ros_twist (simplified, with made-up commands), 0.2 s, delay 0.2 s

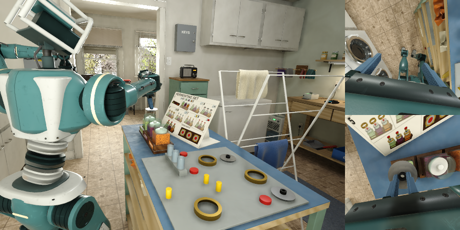R 647 -152 191, 12 -17 -98, -82 -58 0, 20. L 352 221 288, 0 0 -100, 0 -100 0, 110. Base. Camera -549 -591 469, 94 23 -25, 25 -97 3

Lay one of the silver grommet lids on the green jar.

right_twist: {linear: {x: -0.017, y: 0.015, z: -0.054}, angular: {x: 0.00, y: 0.00, z: 0.00}}
right_gripper: {position: 0.000}
left_twist: {linear: {x: 0.000, y: 0.000, z: 0.000}, angular: {x: 0.00, y: 0.00, z: 0.00}}
left_gripper: {position: 0.110}
cmd_vel: {linear: {x: 0.000, y: 0.000}, angular: {z: 0.00}}
